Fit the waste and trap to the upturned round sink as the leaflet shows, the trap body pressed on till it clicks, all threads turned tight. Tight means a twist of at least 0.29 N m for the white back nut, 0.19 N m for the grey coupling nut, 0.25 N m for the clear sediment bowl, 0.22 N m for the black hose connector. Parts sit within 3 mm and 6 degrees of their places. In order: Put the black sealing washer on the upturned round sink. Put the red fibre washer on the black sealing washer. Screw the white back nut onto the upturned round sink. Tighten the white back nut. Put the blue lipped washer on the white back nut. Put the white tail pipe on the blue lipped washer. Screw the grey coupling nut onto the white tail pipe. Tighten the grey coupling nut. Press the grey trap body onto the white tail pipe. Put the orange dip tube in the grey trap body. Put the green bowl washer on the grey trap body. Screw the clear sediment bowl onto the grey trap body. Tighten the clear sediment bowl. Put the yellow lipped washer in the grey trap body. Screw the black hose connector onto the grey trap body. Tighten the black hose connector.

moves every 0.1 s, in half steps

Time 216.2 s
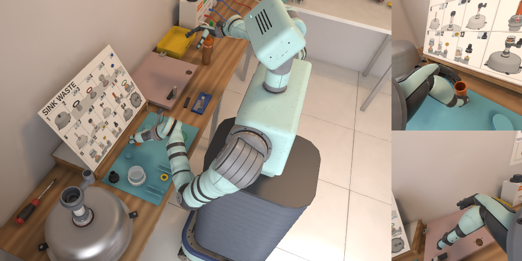C551 R516696536428558462453500588081t513490603i518589604m503590605e628693517 L459756445466577554584500554034t513484604i520437605m505438605e515729362

Lt500496500i500505500m500505500
Lt500496500i500505500m500505500
Lt500496500i500505500m500505500
Lt500496500i500505500m500505500
Lt500501500i500505500m500501500
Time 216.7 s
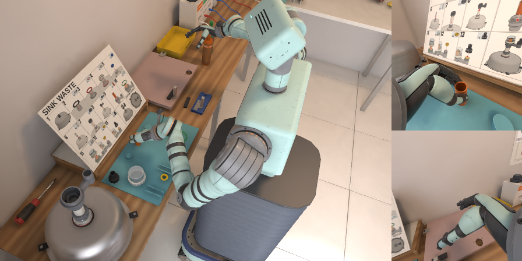C551 R516696536428558462453500588081t513490603i518589604m503590605e628693517 L459755445466577554584500554024t513481605i520444605m505443606e515729362

Lt500497499i500501499m500502499
Lt501487497i499504499m500506498
Lt502478493i499507497m499509496
L500494498t502476493i499510497m499511496
L500484498i499511497
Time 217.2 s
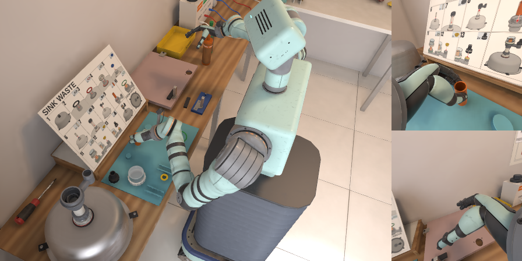C551 R516696536428558462453500588081t513490603i518589604m503590605e628693517 L459755445466577554584500554021t513478604i520444605m505444605e515729362

L500472498t502479493m500512496
L502458498
L502454498
L500470498
L500488498e494498502
